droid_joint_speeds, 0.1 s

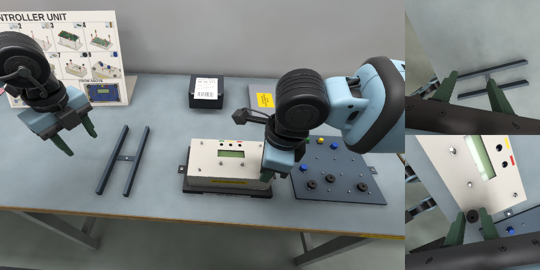R joints 118 35 -95 116 88 -86 4, 437 -123 890, 0 0 -100, 97 -23 0, 28. L joints 133 61 -109 111 -85 83 -70, 471 319 916, -1 0 -100, 87 -48 -1, 55. Torso joints 393. Base. Head 4 50. Camera 196 5 1292, 64 5 -77, 7 -100 0

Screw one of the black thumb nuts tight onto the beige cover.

[-0.05, 0.04, 0.06, 0.01, -0.01, 0.00, -2.06, 0.75, 0.00, 0.00, 0.00, 0.00, 0.00, 0.00, 0.00, 0.50, 0.000, 0.000, 0.000, 0.00, 0.00, 0.00]
